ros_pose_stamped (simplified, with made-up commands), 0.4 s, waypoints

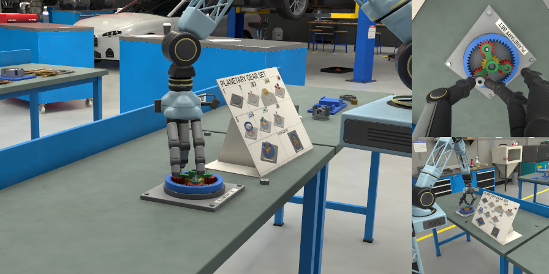R 549 341 952, 0 -2 -100, -75 66 -1, 17, tips 0 -22 175, 30 94 176, 0 18 178, -30 94 176. Camera -344 1546 1351, 55 -81 -22, -82 -57 3
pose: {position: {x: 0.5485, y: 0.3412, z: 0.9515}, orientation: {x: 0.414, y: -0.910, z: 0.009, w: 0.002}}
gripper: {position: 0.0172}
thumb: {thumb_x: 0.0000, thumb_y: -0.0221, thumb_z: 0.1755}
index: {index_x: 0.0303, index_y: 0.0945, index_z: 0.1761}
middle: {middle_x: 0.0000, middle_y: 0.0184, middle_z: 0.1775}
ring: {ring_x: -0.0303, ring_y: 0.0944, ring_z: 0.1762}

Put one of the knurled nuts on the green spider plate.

pose: {position: {x: 0.5486, y: 0.3412, z: 0.9475}, orientation: {x: 0.413, y: -0.911, z: 0.010, w: 0.003}}
gripper: {position: 0.0028}
thumb: {thumb_x: 0.0000, thumb_y: -0.0106, thumb_z: 0.1716}
index: {index_x: 0.0303, index_y: 0.0942, index_z: 0.1763}
middle: {middle_x: 0.0000, middle_y: 0.0033, middle_z: 0.1717}
ring: {ring_x: -0.0303, ring_y: 0.0943, ring_z: 0.1768}
